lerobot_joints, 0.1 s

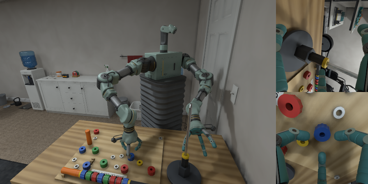R joints 66 75 -96 89 -116 72 32, 384 -514 62, 0 0 -100, -82 58 0, 53, tips 0 -34 135, 30 17 135, -30 17 135. L joints 76 -14 -118 57 27 -39 -46, 630 -237 142, 71 -50 -50, 65 16 75, 142, tips 0 82 147, 71 -41 147, -71 -41 147. Torso joints 506. Base. Camera 968 -763 671, -83 44 -35, 48 87 -4
{"right_j1.pos": 66.2, "right_j2.pos": 75.1, "right_j3.pos": -96.1, "right_j4.pos": 89.5, "right_j5.pos": -116.0, "right_j6.pos": 71.8, "right_j7.pos": 31.6, "right_grip.pos": 37, "right_thumb_x.pos": 0.0, "right_thumb_y.pos": -34.2, "right_thumb_z.pos": 135.4, "right_index_x.pos": 29.6, "right_index_y.pos": 17.3, "right_index_z.pos": 135.2, "right_middle_x.pos": -29.7, "right_middle_y.pos": 17.2, "right_middle_z.pos": 135.2, "left_j1.pos": 76.1, "left_j2.pos": -14.2, "left_j3.pos": -117.6, "left_j4.pos": 56.9, "left_j5.pos": 27.0, "left_j6.pos": -39.5, "left_j7.pos": -45.8, "left_grip.pos": 100, "left_thumb_x.pos": 0.0, "left_thumb_y.pos": 82.0, "left_thumb_z.pos": 146.6, "left_index_x.pos": 71.1, "left_index_y.pos": -41.0, "left_index_z.pos": 146.5, "left_middle_x.pos": -71.0, "left_middle_y.pos": -41.1, "left_middle_z.pos": 146.5, "t1.pos": 506.0, "forward.pos": 0.0, "left.pos": 0.0, "turn_left.pos": 0.0}

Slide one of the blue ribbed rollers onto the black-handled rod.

{"right_j1.pos": 62.2, "right_j2.pos": 72.5, "right_j3.pos": -96.3, "right_j4.pos": 85.9, "right_j5.pos": -114.7, "right_j6.pos": 66.8, "right_j7.pos": 32.7, "right_grip.pos": 30, "right_thumb_x.pos": 0.0, "right_thumb_y.pos": -28.2, "right_thumb_z.pos": 132.4, "right_index_x.pos": 25.6, "right_index_y.pos": 14.3, "right_index_z.pos": 132.2, "right_middle_x.pos": -25.7, "right_middle_y.pos": 14.3, "right_middle_z.pos": 132.2, "left_j1.pos": 76.1, "left_j2.pos": -14.2, "left_j3.pos": -117.6, "left_j4.pos": 56.8, "left_j5.pos": 27.0, "left_j6.pos": -39.4, "left_j7.pos": -45.8, "left_grip.pos": 100, "left_thumb_x.pos": 0.0, "left_thumb_y.pos": 82.0, "left_thumb_z.pos": 146.6, "left_index_x.pos": 71.1, "left_index_y.pos": -41.1, "left_index_z.pos": 146.5, "left_middle_x.pos": -71.1, "left_middle_y.pos": -41.1, "left_middle_z.pos": 146.5, "t1.pos": 506.0, "forward.pos": -0.1, "left.pos": 0.1, "turn_left.pos": 0.0}
